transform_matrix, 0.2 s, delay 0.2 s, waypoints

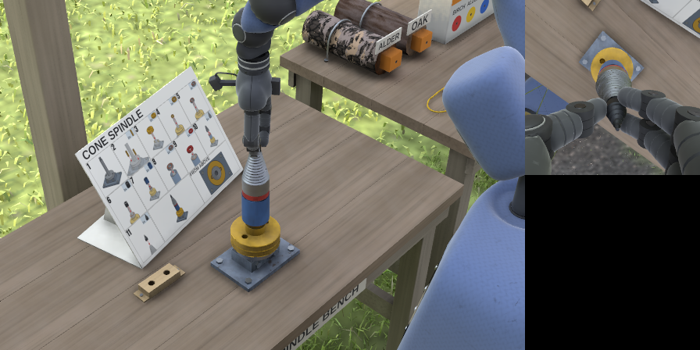R 652 -90 333, 0 -2 -100, 60 -80 2, 10, tips 0 -17 176, 15 15 178, -15 17 178. Base. Camera -255 856 1297, 53 -57 -62, -73 -69 1
matrix: 0.800 0.601 0.003 0.652 0.601 -0.799 -0.022 -0.090 -0.011 0.019 -1.000 0.333; gripper: 0.010; thumb: 0.000 -0.017 0.176; index: 0.015 0.015 0.178; middle: -0.015 0.017 0.178
base: 0.000 0.000 0.000

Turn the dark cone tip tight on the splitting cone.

matrix: 0.998 -0.065 -0.016 0.655 -0.065 -0.997 -0.032 -0.090 -0.014 0.033 -0.999 0.333; gripper: 0.000; thumb: 0.000 -0.001 0.169; index: 0.015 0.005 0.174; middle: -0.015 0.006 0.173
base: 0.000 0.000 0.001
